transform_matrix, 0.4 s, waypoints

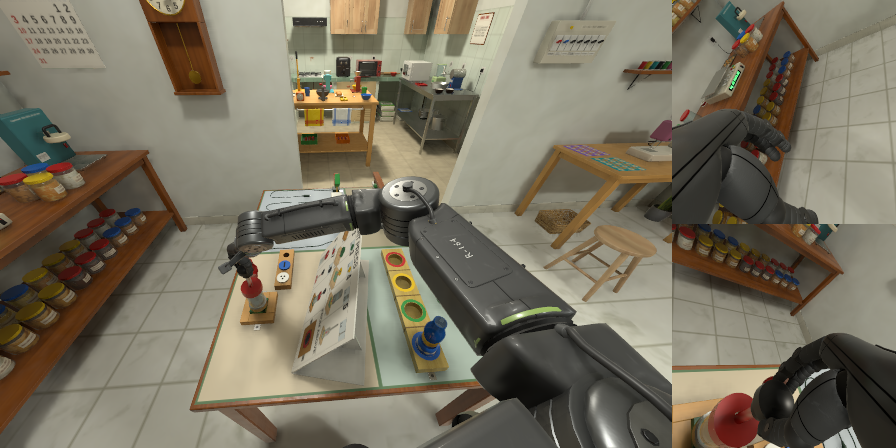R 573 67 211, -1 1 -100, 87 50 0, 30, tips 13 17 104, 20 60 105, 5 59 105, -9 36 47, -18 35 43. L 365 481 317, 0 0 -100, -91 -41 0, 56, tips 13 -5 105, 20 -73 105, 5 -74 105, -8 -34 55, -18 -33 50. Base. Camera 132 -27 687, 72 -27 -64, -35 -94 0
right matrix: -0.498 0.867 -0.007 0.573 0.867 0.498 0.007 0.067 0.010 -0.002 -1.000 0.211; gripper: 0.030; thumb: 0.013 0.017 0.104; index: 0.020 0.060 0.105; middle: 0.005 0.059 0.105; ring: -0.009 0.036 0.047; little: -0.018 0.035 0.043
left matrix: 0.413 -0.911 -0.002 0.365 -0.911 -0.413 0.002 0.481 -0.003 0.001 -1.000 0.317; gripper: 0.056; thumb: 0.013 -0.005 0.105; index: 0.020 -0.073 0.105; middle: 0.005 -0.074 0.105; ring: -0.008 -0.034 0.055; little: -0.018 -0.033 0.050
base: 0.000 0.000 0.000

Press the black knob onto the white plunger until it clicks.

right matrix: -0.498 0.867 -0.008 0.574 0.867 0.498 0.007 0.067 0.010 -0.003 -1.000 0.201; gripper: 0.015; thumb: 0.018 0.057 0.086; index: 0.017 0.038 0.098; middle: 0.004 0.041 0.097
left matrix: 0.413 -0.911 -0.001 0.365 -0.911 -0.413 0.003 0.481 -0.004 0.000 -1.000 0.318; thumb: 0.013 -0.004 0.105; index: 0.020 -0.074 0.105
base: 0.000 0.000 -0.001
